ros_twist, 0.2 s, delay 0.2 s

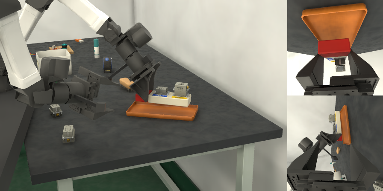R 431 -46 143, 74 63 -25, -27 -7 -96, 75. L 555 176 60, 57 -25 -78, 39 92 -1, 58. Camera 388 -1204 559, 10 94 -34, 99 -12 -3

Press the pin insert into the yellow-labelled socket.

right_twist: {linear: {x: 0.000, y: 0.000, z: 0.000}, angular: {x: 0.00, y: 0.00, z: 0.00}}
right_gripper: {position: 0.075}
left_twist: {linear: {x: -0.026, y: 0.023, z: -0.081}, angular: {x: -0.02, y: 0.00, z: 0.03}}
left_gripper: {position: 0.048}
